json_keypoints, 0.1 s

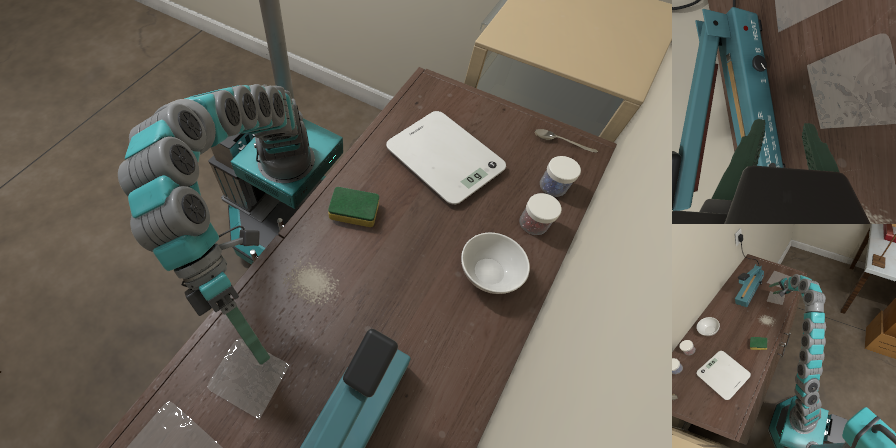R 499 -567 903, 68 -23 -70, -66 22 -72, 38. Camera 724 -641 1574, -32 41 -85, 83 56 -4
{"arm": {"points": [417.1, -539.2, 986.9, 517.7, -573.3, 924.1, 479.7, -560.5, 882.7]}}

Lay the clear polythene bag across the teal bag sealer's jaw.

{"arm": {"points": [419.1, -547.4, 978.1, 519.7, -579.7, 914.3, 481.1, -567.4, 873.3]}}
